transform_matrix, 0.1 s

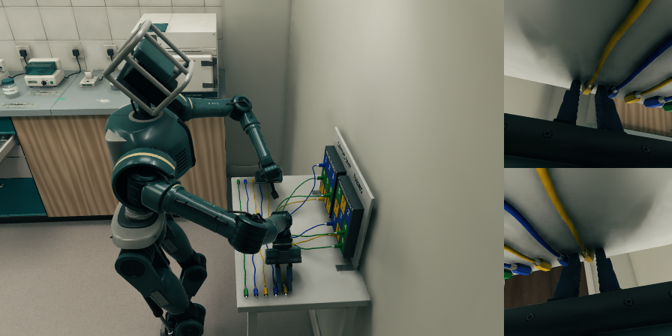R 443 -295 16, 1 -70 -71, 100 2 0, 21. L 441 275 16, 1 70 -71, -100 1 -1, 21. Base. Camera 272 -1084 1016, 6 82 -56, 100 -7 1
right matrix: -0.012 1.000 0.011 0.443 0.710 0.016 -0.704 -0.295 -0.704 -0.001 -0.710 0.016; gripper: 0.021
left matrix: 0.004 -1.000 0.011 0.441 -0.711 0.006 0.704 0.275 -0.704 -0.011 -0.710 0.016; gripper: 0.021
base: 0.000 0.000 0.000

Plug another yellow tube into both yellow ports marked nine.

right matrix: -0.012 1.000 0.011 0.443 0.716 0.016 -0.698 -0.294 -0.698 -0.001 -0.716 0.014; gripper: 0.000
left matrix: 0.002 -1.000 0.012 0.441 -0.712 0.007 0.702 0.275 -0.702 -0.010 -0.712 0.015; gripper: 0.000
